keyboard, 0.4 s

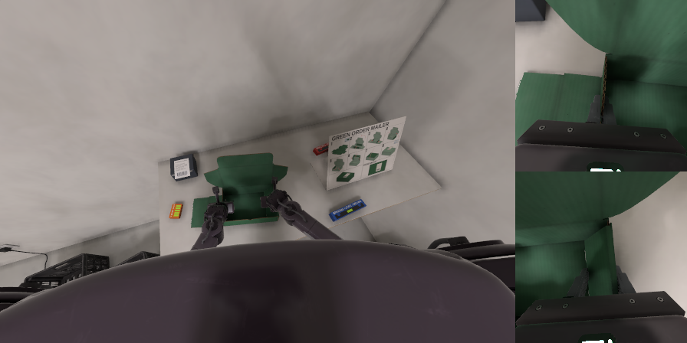R 66 794 306, -3 94 34, 100 0 8, 46. L -165 814 304, -6 85 52, 99 0 11, 3. Base. Head -5 59. Camera 1635, 0 86 52, 100 0 0

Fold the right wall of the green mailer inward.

R> d15 f15 w1 x24 L> d1 x3
